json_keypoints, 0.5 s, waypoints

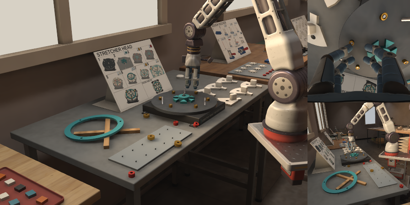R 569 -387 104, 3 -2 -100, 38 93 0, 27, tips 18 -22 147, 18 22 147, -18 19 147, -18 -19 147. Base. Camera 954 1147 584, -12 -93 -34, -99 14 -2
{"arm": {"points": [566.3, -385.6, 224.1, 560.5, -409.4, 104.2, 578.4, -365.5, 104.0], "thumb": [18.4, -21.5, 146.5], "index": [18.4, 21.9, 146.7], "middle": [-18.4, 19.0, 146.8], "ring": [-18.4, -18.6, 146.8]}, "base": [0.0, 0.0, 0.000]}

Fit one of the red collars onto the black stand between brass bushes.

{"arm": {"points": [589.5, -336.0, 230.5, 572.0, -354.3, 110.6, 615.4, -330.4, 110.8], "thumb": [18.4, -22.7, 146.7], "index": [18.4, 22.5, 146.8], "middle": [-18.4, 22.0, 146.8], "ring": [-18.4, -22.7, 146.9]}, "base": [-0.1, -0.1, 0.000]}
